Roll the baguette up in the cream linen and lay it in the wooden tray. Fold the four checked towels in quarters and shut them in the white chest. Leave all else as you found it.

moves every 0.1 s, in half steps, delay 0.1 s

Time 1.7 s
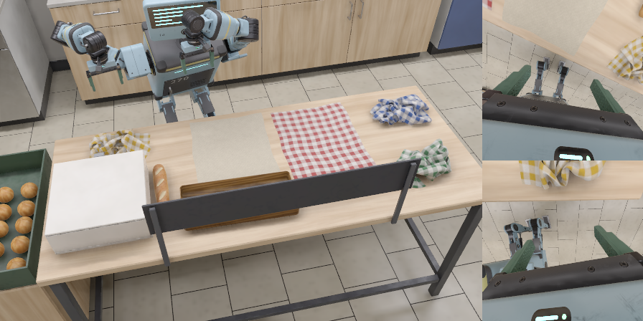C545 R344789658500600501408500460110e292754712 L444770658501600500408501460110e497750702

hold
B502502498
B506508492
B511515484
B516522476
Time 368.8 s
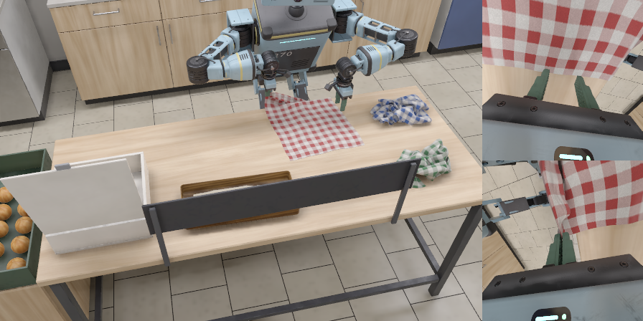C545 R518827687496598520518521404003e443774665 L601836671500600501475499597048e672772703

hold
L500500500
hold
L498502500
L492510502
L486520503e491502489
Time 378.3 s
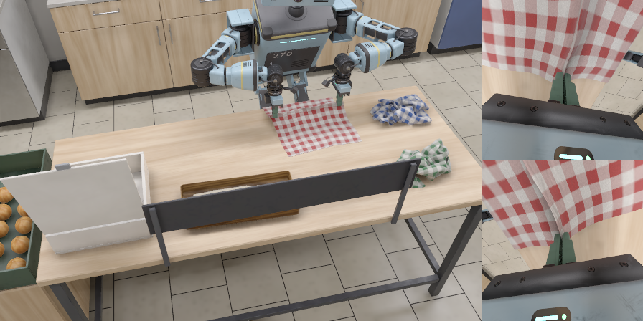C545 R526830652501600496519496402003e448775662 L599830670501600496481504598003e671770702

R503430486494500498500 L503430482496500500500
R503430484494500500500e504462500 L503432480494500500500
R503432484494500500500e506462500 L505432478494500498500
R503434482494500500500e504466500 L505434476494500498500
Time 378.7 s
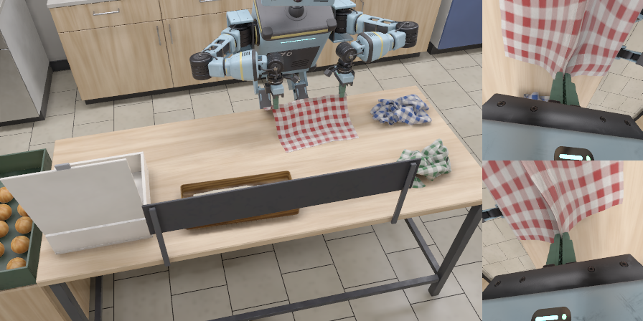C545 R526815649502600491519491402003e448768663 L600815666501600492481509598003e670762703

R503436478492500500500e506468502 L506436472492500498500
R506436472490500497500e506468502 L506434468490500497500
R508432464490500497500 L508432460488500497500
R508426456488500497500 L508428454488500497500
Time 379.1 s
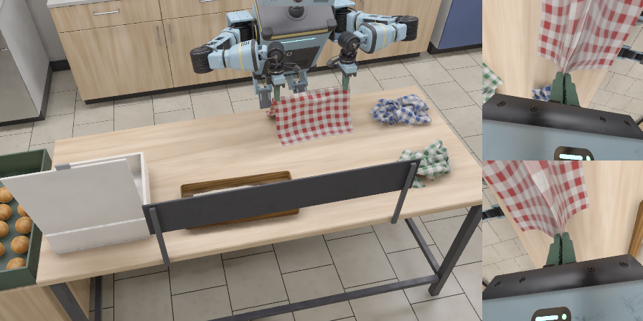C545 R527800643503599485519485403003e449761663 L601800659503599486481515597003e668755703

R509426452488500497500 L509426448488500499500e484464499
R509432448488500497500 L511432445488500499500
R509438444488500499500 L511438441488500497500
R511446443488500499500 L511448441488500497500
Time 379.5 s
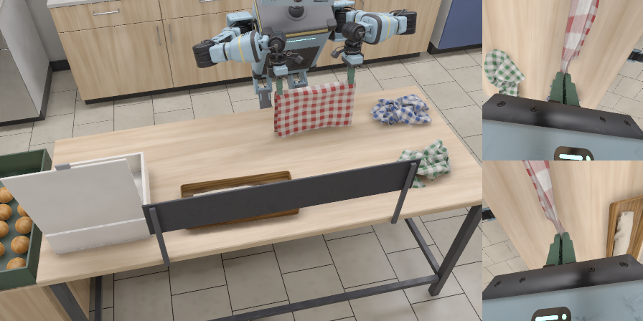C545 R529785633505597477518477404003e453754663 L603785648504597477481523596003e665748703

R511460443488500497500 L511462441488500497500
R509474444488500497500 L513474443488500497500
R509488442490500497500e516490497 L511488443490500497500
R511498441492500500500 L511496439492500498500
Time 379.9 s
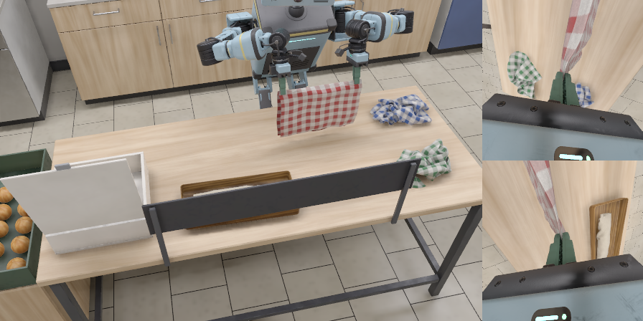C545 R531777620506595470518469407003e458751661 L605777635506595470482531593003e661745700

R511502437492500500500 L514502435494500500500e477502481
R512502431492500498500 L514504431494500500500e475502481
R514500431494500498500 L514502431494500498500e471500480
R514502433494500500500 L512502435494500498500
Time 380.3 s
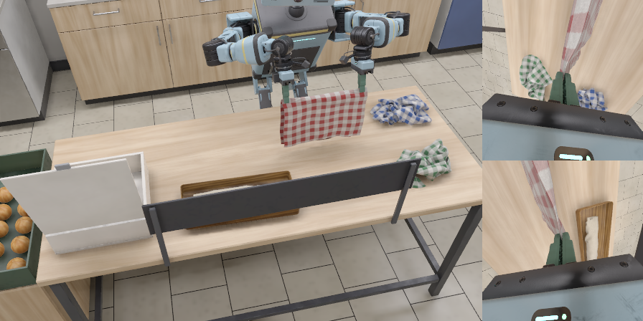C545 R534777608507594466518465408003e464750660 L608777622506594467482534592003e656746696

R511502439492500500500 L511500441492500500500
R509500446492500498500 L511500449492500500500
R506500462494500498500 L508500462492500498500
R503500476494500500500 L503500476
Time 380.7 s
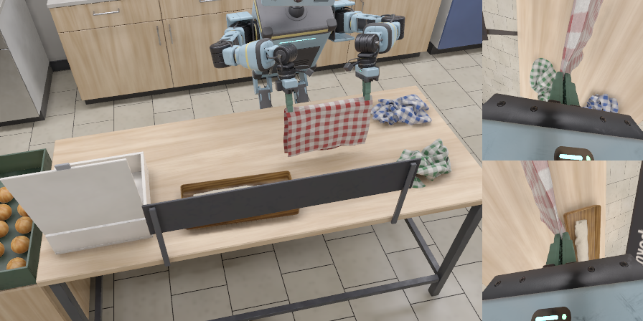C545 R536778595507592462518462409003e471751657 L610778609507592463482538591003e650747692

R501500488 L501500488496500500500
R500500496
hold
hold
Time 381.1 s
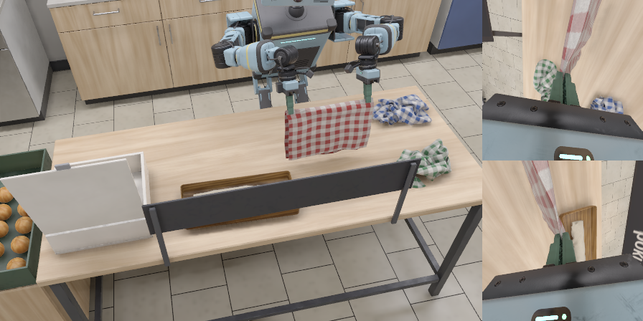C545 R537778591508591460518459410003e473752657 L611778606508591460483541590003e648747691

hold
hold
hold
hold
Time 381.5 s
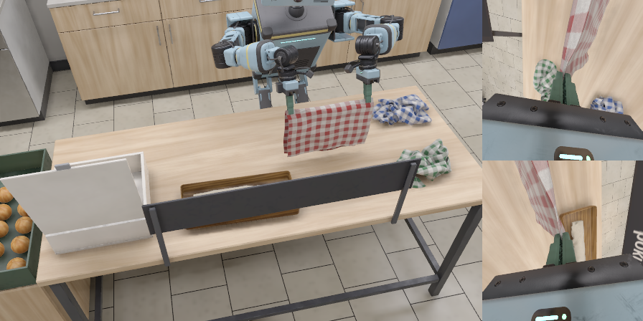C545 R537778591508591460518459410003e473752657 L611778606508591460483541590003e648747691

hold
hold
hold
hold
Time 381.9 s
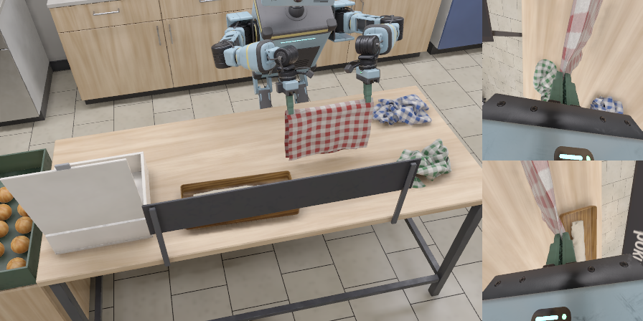C545 R537778591508591460518459410003e473752657 L611778606508591460483541590003e648747691

hold
hold
R503508490498500500500 L503508490
R503516480 L505516480498500500500
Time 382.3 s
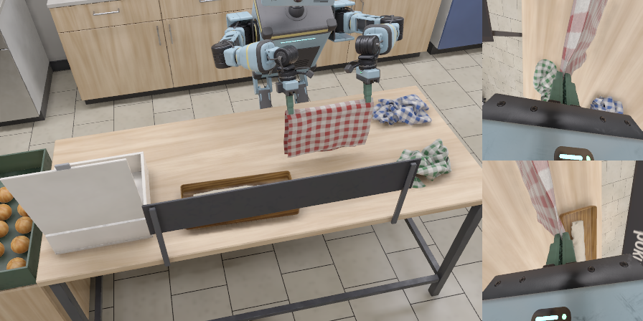C545 R537778591508591460518459410003e473752657 L611778606508591460483541590003e648747691

R505522476498500500500 L505522476
R505522480496500498500 L505524480498500500500
R502518494 L502520494
R497514510 L497512510498500498500
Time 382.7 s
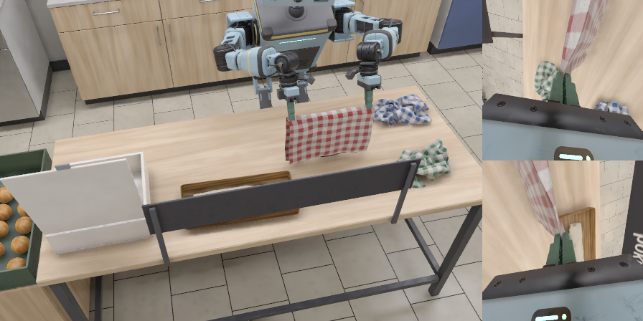C545 R538783587508591458517458411003e474754656 L612783601508591459483542589003e647750689

R495510524 L495510524
R492510532e474498505 L494510532
R492510536 L494510536e525496515
R494510538502500500500 L494510536e523496515
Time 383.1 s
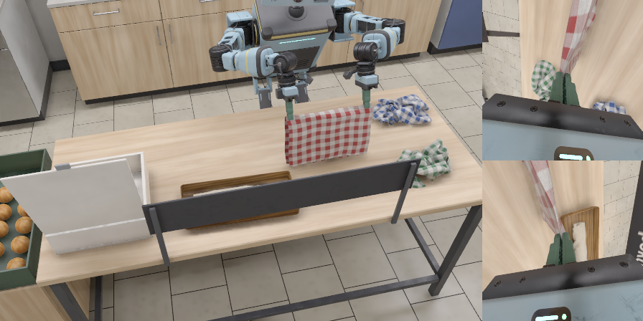C545 R537785592508590458517457411003e470755657 L610785607508590458483543589003e651751691

R494514538 L492514536e523500515
R492518536 L492518536
R492520538502500502500 L492518538502500502500
R492522540 L492522540
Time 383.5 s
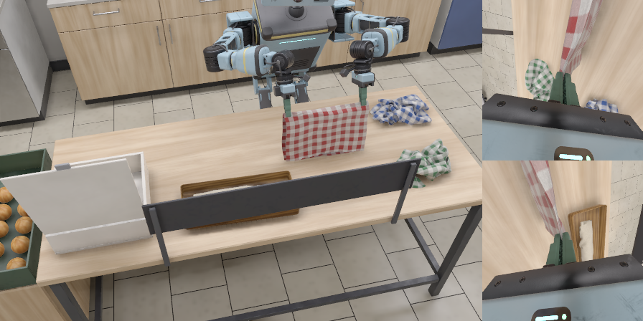C545 R535788599508591458517457411003e464756658 L609788613508590458483543589003e656751694

R494524540502500500500 L494524540502500500500
R494528542 L492528542
R492532542504500500500 L492532542504500500500
R492536542 L492536542
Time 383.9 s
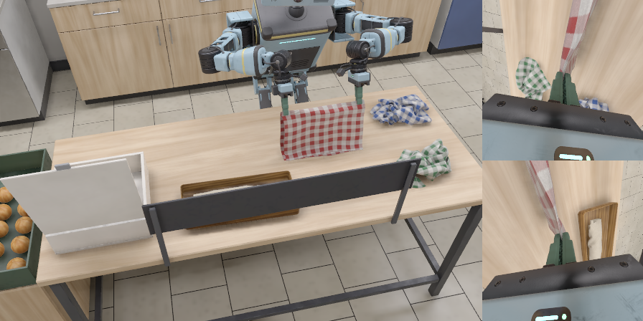C545 R534793608508591459518458411003e458759659 L608793622508591459483542589003e661753697

R492542544504500500500 L492540546e515506511
R492546546 L490544545502498500500
R489548547502500500500 L492546546
R491550548504500502500e480514507 L492550546504500500500
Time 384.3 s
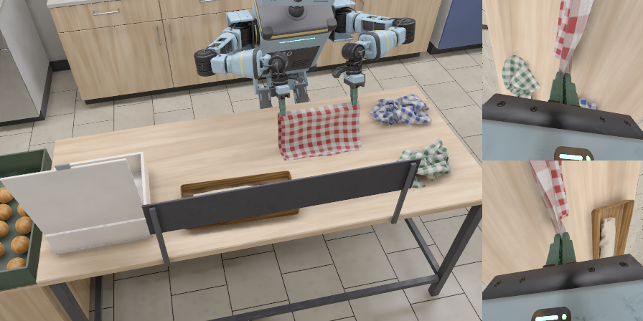C545 R532803619508592461518460410003e453762661 L605803633508592461482540590003e665755699

R492546544 L492548544
R492546542 L492546542
R492544540502500500500 L492544540502500500500
R492544538504500500500 L492542538504500500500
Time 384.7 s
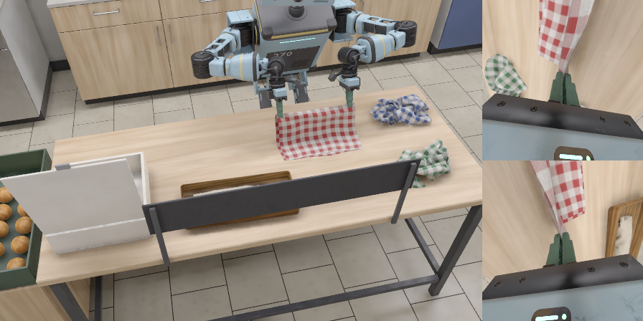C545 R530812627507592462518462409003e449766662 L604812641508592462482538591003e668760701

R492542536 L492542536
R494544534502500500500 L492544534502500500500
R494542534502500500500 L494542534502500502500
R494540534 L494540534e506512504
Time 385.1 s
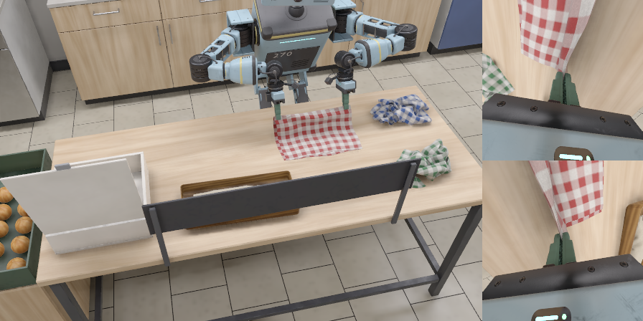C545 R528822636507593464518464409003e447771663 L602822650507593464482536591003e669764701

R494538532502500502500 L494538532502500500500
R492536530504500502500 L494536530504500500500
R493532526 L495532526
R495528526502500500500e498508502 L495526524
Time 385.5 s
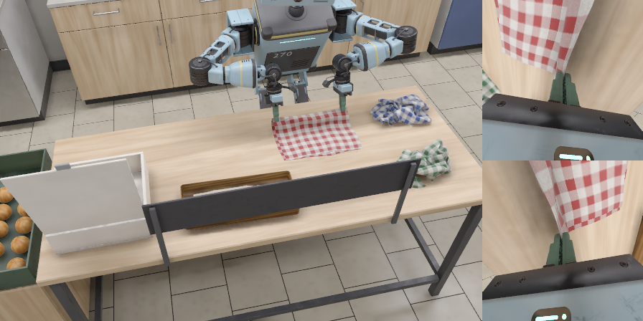C545 R527831643506594466518465408003e446775664 L601831657507594466482535592003e670768702

R497526526e496506502 L495524526
R497522526 L497524526
R495520524 L495520524
R495520524 L495522524
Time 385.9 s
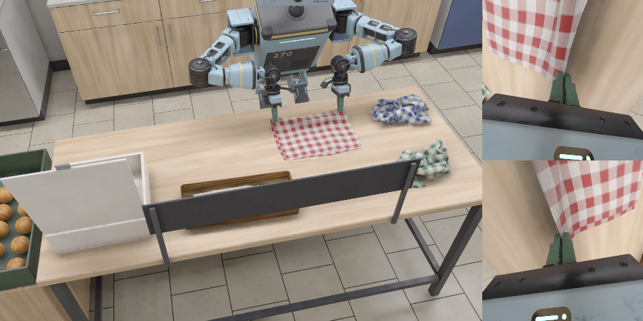C545 R526836648506594466518466408003e445777664 L600836662506594466482535592003e670771702

R495516520 L495516520
R497516518 L497514518
R497512514 L497510514
R497506510 L499508510
